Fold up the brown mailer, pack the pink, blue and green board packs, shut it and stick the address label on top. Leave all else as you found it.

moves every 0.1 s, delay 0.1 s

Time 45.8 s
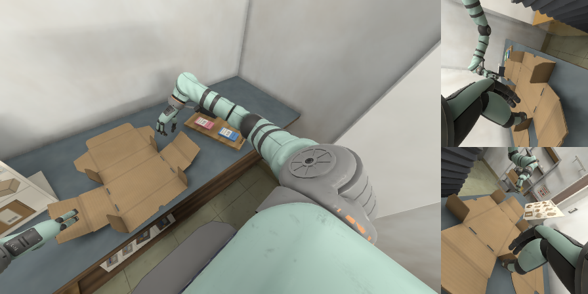C552 R452615358491600498426492434020t513523605i518555605m504555605e532583338 L408615271469584545426509433020t513477604i518445605m504444605e398592166

R462507497502500494500 L539509509502496509500
R483502497 L518502504
hold
hold
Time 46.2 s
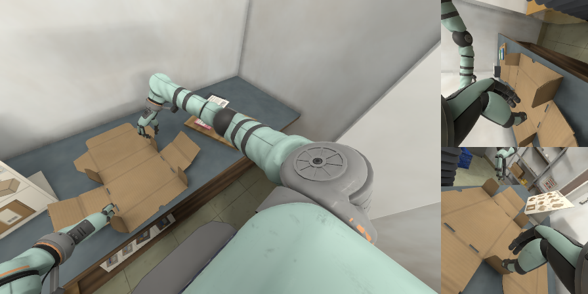C552 R436618357500600500425500434020t513523605i518555605m504555605e512577335 L423619276457578545429502429020t513477604i518445605m504444605e407605174

hold
L501499500
R501501500 L501500499501500501500
R503514502 L503507499505500504500
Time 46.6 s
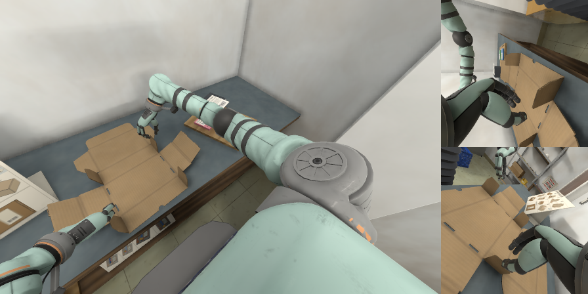C552 R436618357500600500425500434020t513523605i518555605m504555605e512577335 L423619276457578545429502429020t513477604i518445605m504444605e407605174

R506527503500499500500 L504514498509499508500
R504528501 L505518498510499510500
R501521499 L505519499510500510500
R500510498 L504520500509500508500
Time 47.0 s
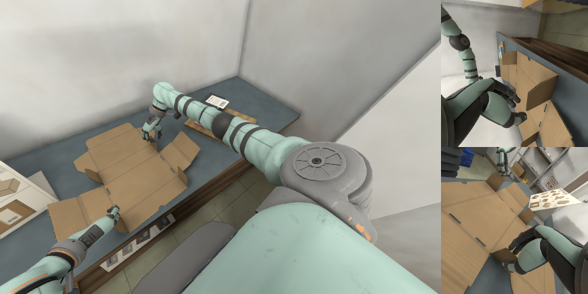C552 R437628358500600500426500433020t513523605i518555605m504555605e511580333 L424624276450569552430503429020t513477604i518445605m504444605e416610168

L503518500507500507500
L502510500504500504500
hold
L501499499
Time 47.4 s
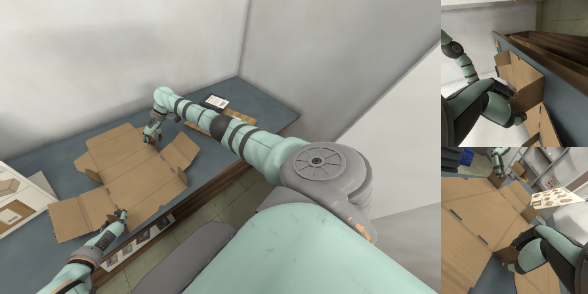C552 R437631358500600500426500433020t513523605i518555605m504555605e510580332 L424631277444558559429503429020t513477604i518445605m504444605e424613164

hold
Rt500503500i500498500m500497500 Lt500498500i500503500m500502500
Rt500505500i500496500m500495500 Lt500496500i500505500m500505500
Rt499505500m500495500
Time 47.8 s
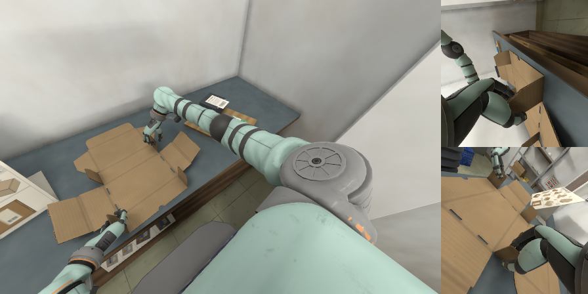C552 R437631358500600500426500433018t513524605i518554605m504554605e510580332 L425631276444558559429503429018t513476604i518446605m504445605e424613163

Rt499505500i500496500m500495500 Lt500496500i500505500m500505500
Rt500505500i500496500m500495500 Lt500496500i500505500m500505500
Rt500505500i500496500m500495500 Lt500496500i500505500m500505500
Rt500505500i500496500m500494500 Lt500496500i500506500m500505500
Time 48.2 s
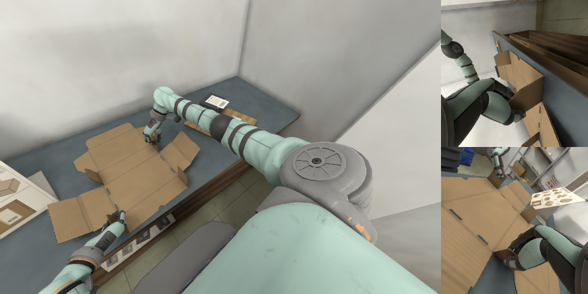C552 R437631358500600500426500433007t513530605i518550605m504548606e510580332 L425631276444558559429503429007t513471604i518452606m504451605e424613163

Rt500505500i500496501m500494500 Lt500496500i500506500m500505500
Rt500502499i500496500m500499499 Lt500496500m500505500
Rt500501499i500495500m500500499 Lt500495498i499505498m500502499
Rt502516494i499491496m500493497 Lt502480491i498514493m500505496
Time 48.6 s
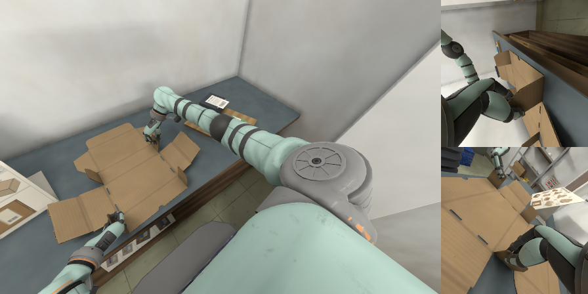C552 R437631358500600500426500433001t513532605i518545606m504546606e510580332 L425631276444558559429503429000t513469605i518456606m503457606e424613163

Rt504529486i499484491m501488494 Lt504468482i498521488m501509494
Rt506538477i498478486m501485492 Lt505466479i497524486m501510494
hold
Li497524486m499510494
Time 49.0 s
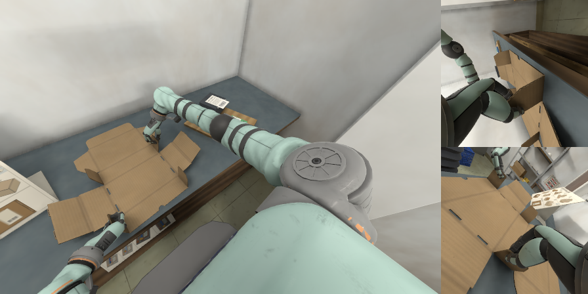C552 R437631358500600500426500433000t513534604i517543605m505544606e510580332 L425631277444558559429503429000t514467604i518457605m506457604e424613163

Rt505536478
hold
hold
hold
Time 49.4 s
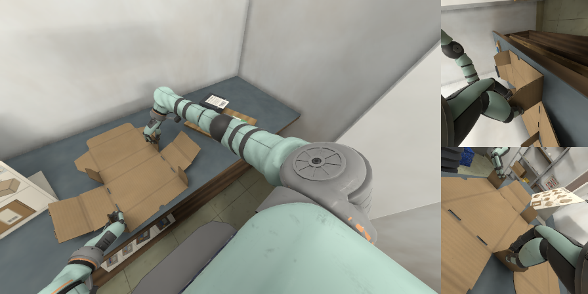C552 R437631358500600500426500433000t513534604i517543605m503544606e510580332 L425631277444558559429503430000t513466604i518457605m501458604e424613163

R496501495 L504501502
R492503491501500501500 L506503505499500500500
R497503491505500504500 L501501507494500495500
R504502492509500508500 L495499508489499490500
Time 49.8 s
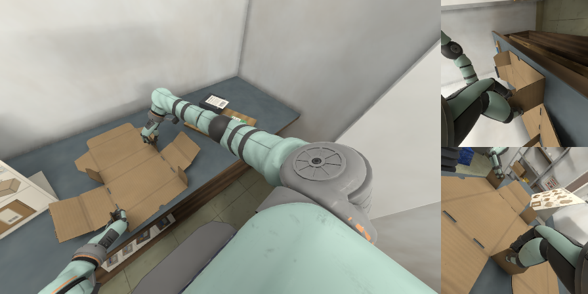C551 R434631356498600502426500433000t512535604i518543605m503544605e508581332 L425632278444559558429503430000t512467603i518458605m501457604e424614166

R508502492511500511500 L492499509487499488500
R509503491511500511500 L491499510486500487500e474492526
R509504491511500511500 L490500510486500487500
R508504491511500511500 L490501509486500487500
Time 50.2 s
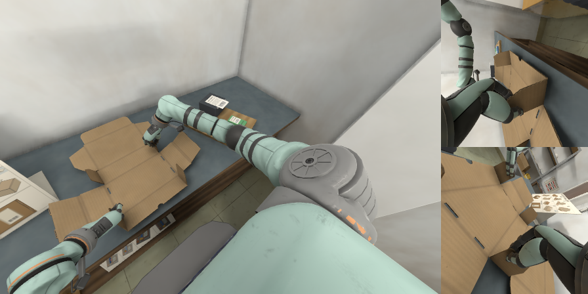C551 R436630353482597519426499433000t512535604i517544605m503544606e522590332 L423631281457578545430502429000t512467603i518458605m501457604e414611175

R509505491511500511500 L490502509486500487500
R509506490511500511500 L489503510486500487500
R509506491511500511500m501485491 L490504510486500487500
R508507492511499511500 L491505509486500487500
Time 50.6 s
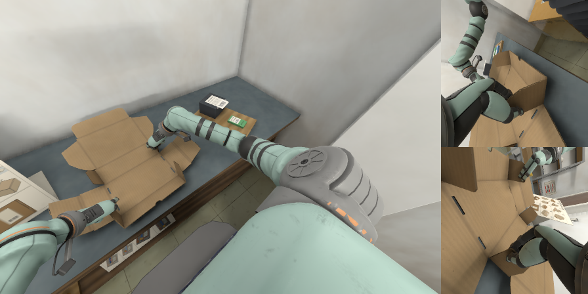C551 R439631350467587535426498433000t511535604i517544605m503545606e535599328 L420631285473592528430501429000t512467603i518458605m501457604e403605186

R508508492511499511500e521522479 L491506508487500487500
R508508492510500510500 L491507508487500487500
R508508492507500506500 L491508508487500487500
R507508493 L492510508488499489500
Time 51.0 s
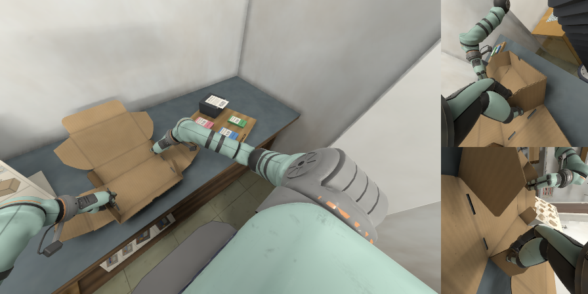C551 R442632348454575548426497433000t512535604i517544605m504545606e544607321 L417632288492599509430501429000t512467603i518458605m501457604e397598196

R506509493 L492512508492499493500
R506510493 L493515507
R507511493 L493517506
R506512494t507535478 L494518505t506467480i497524485m503511494
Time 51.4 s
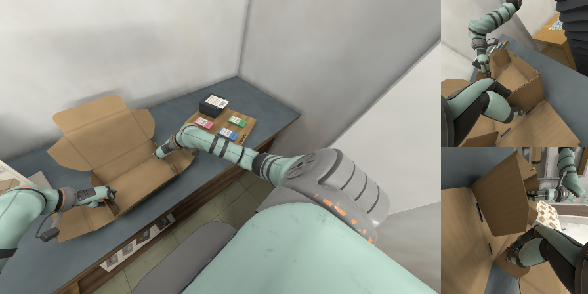C552 R444634345453573549426497432000t512535604i517544605m504544605e548610317 L413636291501600500431500428000t512467603i518458605m501457604e396596204

R506512494 L497515503
R505513494 L499511501
R504513495 L500507499
R504512496
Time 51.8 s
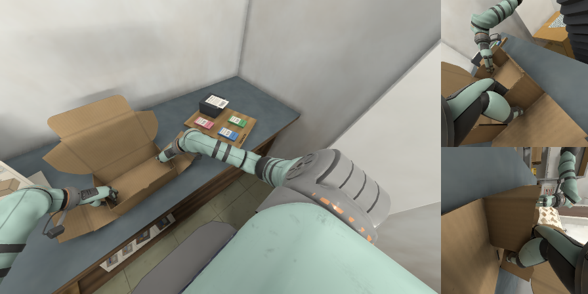C552 R447638342453573549426498432000t511535604i517544605m504544605e551611315 L412640293501600500431500428000t512467603i518458605m504457605e398597206

R503511497
R502509498
hold
Rt509535478i498479488
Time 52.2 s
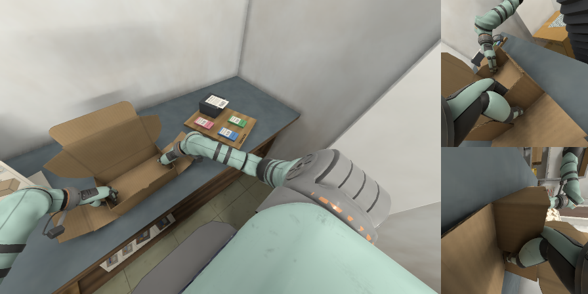C552 R448641342453573549426497432000t511535604i517543605m504544605e552612313 L412640293501600500431500428000t512467603i518458605m504457605e398598206

R500504499
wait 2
Lt505474487i498519490m500508495
Lt502491497i499507498m500503499
Lt500501500i500499500m500499500
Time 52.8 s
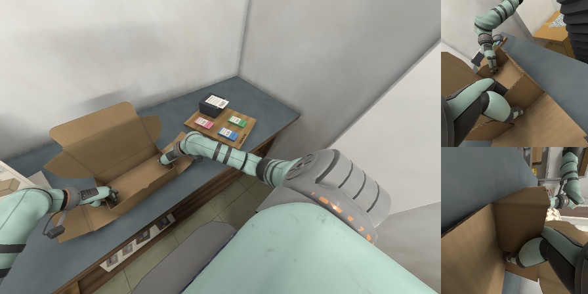C552 R448641341453574549426498432000t512535604i518543605m504544605e552612314 L412640293501600500431500428000t512467603i518458605m503457605e398598206

Lt500501500i500499500m501499500
Lt500502499i500496500m500498499
Lt500501500i500497500m500497500
Lt501504499i501491499m500493500
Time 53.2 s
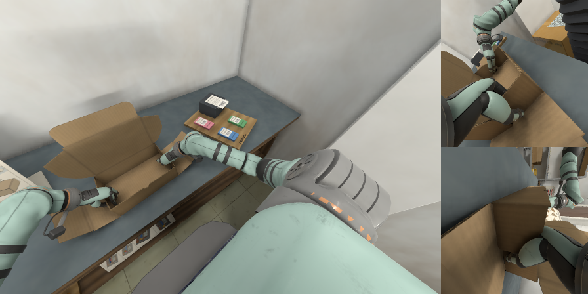C552 R448641341453574549426498432000t512535604i518543605m504544605e552612314 L412641292500600500431500428001t511470604i518457606m504456605e398598205

Lt501509500i501485498m500490500
Rt509536477m500486493 Lt501509501i500485498
Lt501504501i500492500m500495501
hold
